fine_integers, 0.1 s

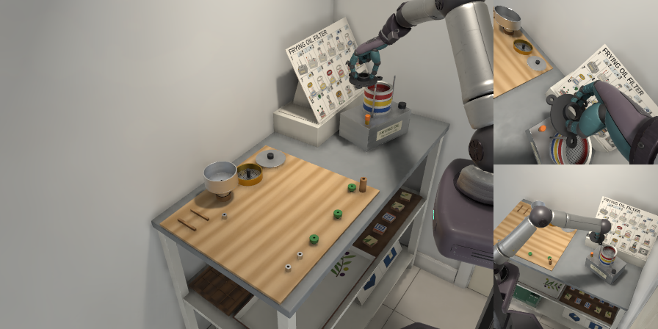R 445 -499 1149, 2 0 -100, 100 2 2, 36, tips 15 21 124, 24 71 125, 5 72 125, -10 42 56, -22 42 51. Base. Camera 198 854 1769, 39 -71 -59, -90 -42 -8
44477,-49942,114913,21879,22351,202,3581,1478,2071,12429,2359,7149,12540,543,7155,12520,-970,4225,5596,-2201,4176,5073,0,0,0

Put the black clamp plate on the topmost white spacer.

41737,-56084,115490,22084,22170,202,2105,1708,4934,11629,2177,5654,12221,567,5944,12100,-979,4241,5584,-2169,4178,5063,3,8,0
